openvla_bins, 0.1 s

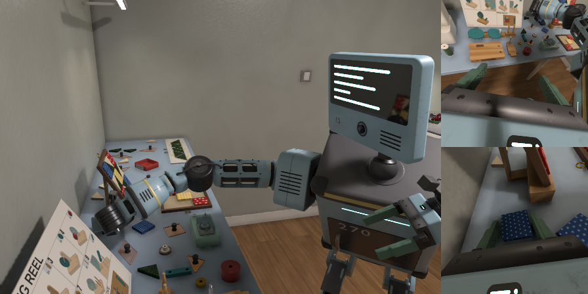R -396 277 1126, -32 30 90, 92 -11 37, 66. L 332 189 674, -82 45 35, 21 -33 92, 110. Base. Camera 637, 0 -95 -31

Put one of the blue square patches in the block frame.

128 128 128 128 128 128 118 128 128 128 128 128 128 255 128 128 128
